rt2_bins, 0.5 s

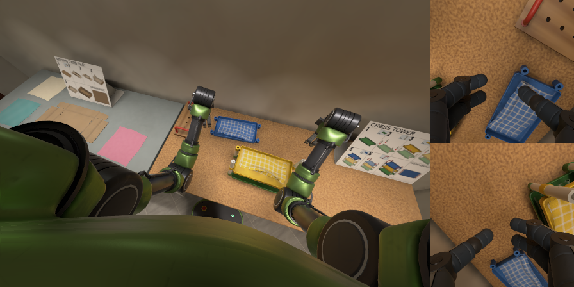R 536 -371 251, 0 0 -100, -86 50 0, 21, tips 0 -20 145, 12 18 146, -12 18 147. L 549 167 220, -8 -3 -100, 94 32 -9, 37, tips 0 28 145, 12 -27 146, -12 -27 146. Base. Camera 97 13 870, 45 10 -89, 22 -97 0

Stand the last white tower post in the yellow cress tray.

0 128 128 128 128 128 128 213 128 128 128 128 128 128 128 128 128 192 189 107 127 128 155 179 128 128 128 128 128 128 128 128 128 128 128 128
